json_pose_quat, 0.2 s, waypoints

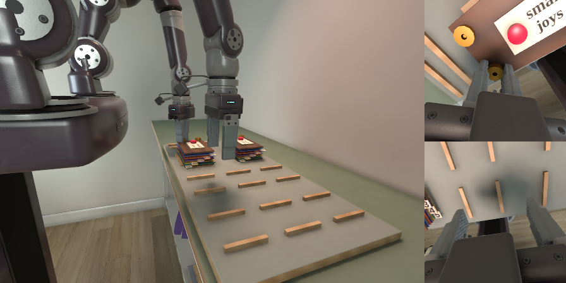R 354 -106 128, 1 0 -100, 0 -100 0, 86. L 323 187 80, 0 0 -100, -71 -70 0, 22. Base. Camera 185 -514 261, 33 91 -26, 94 -34 3
{"right": {"position": [0.354, -0.106, 0.128], "rotation": [0.002, -1.000, 0.001, -0.004], "gripper": 0.086}, "left": {"position": [0.323, 0.187, 0.080], "rotation": [0.000, -0.922, 0.386, -0.002], "gripper": 0.022}, "base": [0.000, 0.000, 0.000]}

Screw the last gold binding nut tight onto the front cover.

{"left": {"rotation": [-0.001, -0.807, 0.591, 0.003], "gripper": 0.000}}
